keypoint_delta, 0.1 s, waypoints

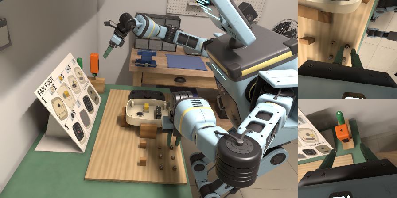R -196 415 1182, -52 85 0, 1 0 100, 76. L 152 597 690, 0 100 8, 100 -1 2, 23. Base. Camera 1450, 5 50 86, 100 -9 0

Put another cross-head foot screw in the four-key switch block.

R500500500501500500499500500 L500516498500501502500501502 B500500500
